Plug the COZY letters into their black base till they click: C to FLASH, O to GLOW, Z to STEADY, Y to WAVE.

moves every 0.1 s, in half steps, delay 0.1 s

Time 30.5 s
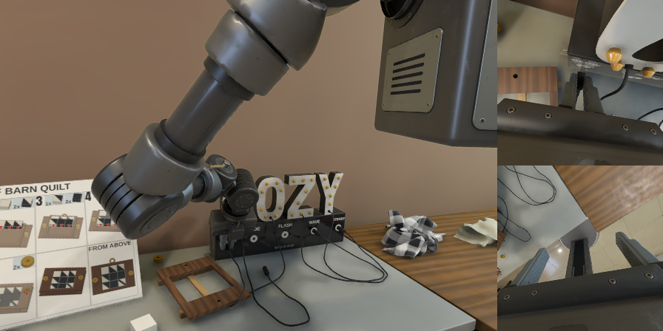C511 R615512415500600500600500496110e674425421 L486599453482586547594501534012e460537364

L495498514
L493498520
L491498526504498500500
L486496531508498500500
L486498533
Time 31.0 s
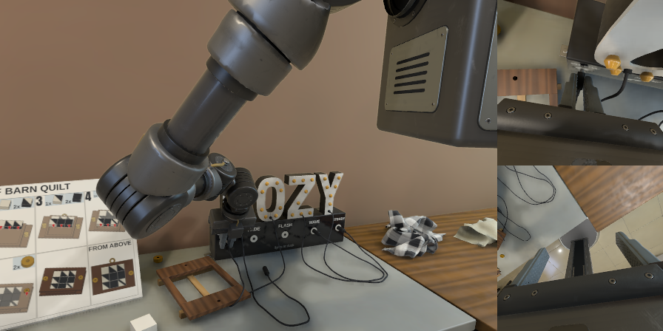C511 R616511414500600500600500496110e674425421 L486599454483587547594500534012e461537365

L486498531
hold
hold
hold
hold
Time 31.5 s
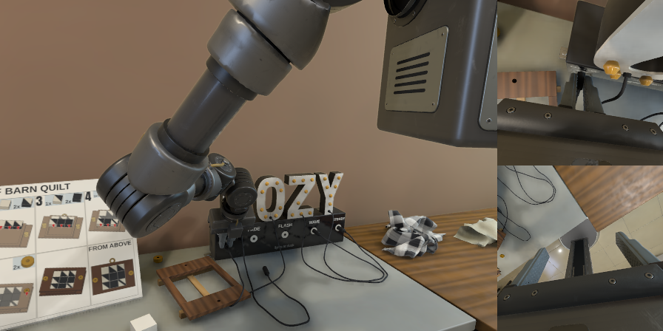C511 R616511414500600500600500496110e674425421 L485599455483587547594500534012e461537366

L491498520
L495498512504498500500
L498500504502500500500
L502500496500500500500
L502500496
hold
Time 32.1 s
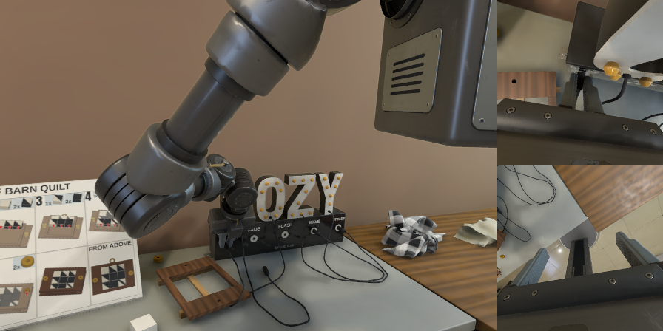C511 R615512416500600500600500496110e674425421 L485599455482586547594500535012e461537365

L502500496
hold
hold
L502500498
L500500500498502500512
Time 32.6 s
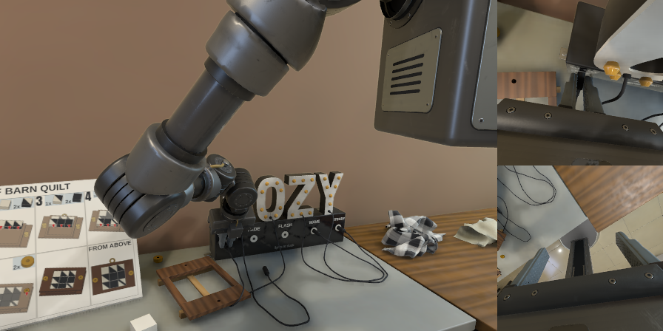C511 R615512416500600500600500496110e674425421 L485599455482586547594500535012e460537365

hold
L500500500500500500500
hold
L500498500
L502488494
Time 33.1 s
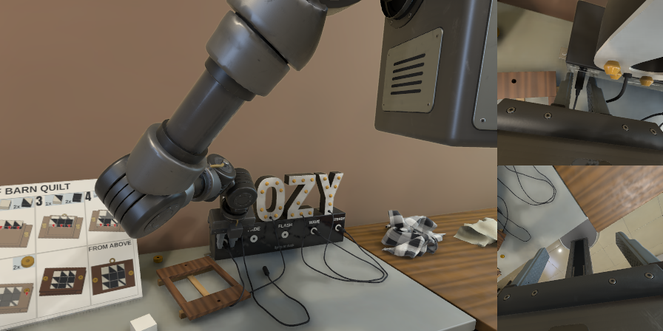C511 R615512415500600500600500496110e674425421 L485599455483587547594500534024e461537365

L507478484e494498496
L518470463500502500500
L531466446500504500514
L548478434500506500500
L562496435500506500500
